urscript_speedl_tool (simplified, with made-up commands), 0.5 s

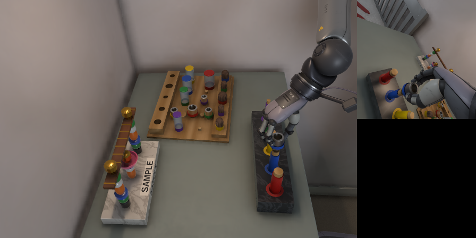R 170 526 475, 0 100 0, -96 0 -26, 22, tips 12 22 104, 20 56 105, 5 56 105, -8 36 47. Base. Camera 687, -7 68 73, 99 10 0

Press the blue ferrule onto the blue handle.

speedl(in_tool([0.000, 0.000, 0.010, 0.01, -0.05, 0.00]), a=5)
rq_move(234)
set_thumb([-0.002, 0.006, -0.001])
set_index([0.000, 0.000, 0.000])
set_middle([0.000, 0.000, 0.000])
set_ring([0.000, 0.000, 0.000])
set_base([0.000, 0.000, 0.000])
